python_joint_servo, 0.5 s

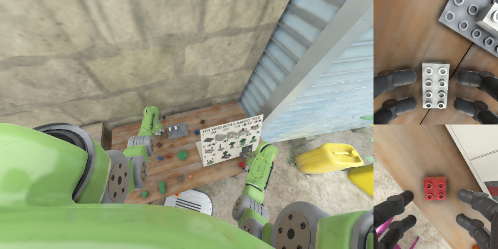R joints 20 -12 28 74 145 110 128, 414 -315 43, 0 0 -100, 100 -4 0, 54, tips 18 -35 146, 18 35 147, -18 35 147, -18 -35 147. L joints 21 17 22 34 26 -87 62, 516 362 4, 0 0 -100, -54 -84 0, 44, tips 19 30 131, 18 -30 130, -18 -30 130, -18 30 130. Torso joints 781. Base. Camera 100 18 893, 51 13 -85, 25 -97 0
right.servo_j([0.341, -0.202, 0.482, 1.293, 2.526, 1.912, 2.227])
right.gripper.move(0.054)
right.move_thumb(0.018, -0.035, 0.146)
right.move_index(0.018, 0.035, 0.147)
right.move_middle(-0.018, 0.035, 0.147)
right.move_ring(-0.018, -0.035, 0.147)
left.servo_j([0.362, 0.295, 0.388, 0.598, 0.447, -1.526, 1.085])
left.gripper.move(0.044)
left.move_thumb(0.019, 0.030, 0.131)
left.move_index(0.018, -0.030, 0.130)
left.move_middle(-0.018, -0.030, 0.130)
left.move_ring(-0.018, 0.030, 0.130)
torso.move(0.781)
base.move(0.000, 0.000, 0.000)

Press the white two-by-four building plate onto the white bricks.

right.move_thumb(0.018, -0.036, 0.147)
left.servo_j([0.363, 0.310, 0.370, 0.586, 0.440, -1.506, 1.076])
left.gripper.move(0.018)
left.move_thumb(0.019, 0.017, 0.131)
left.move_index(0.018, -0.015, 0.130)
left.move_middle(-0.018, -0.016, 0.130)
left.move_ring(-0.018, 0.016, 0.130)
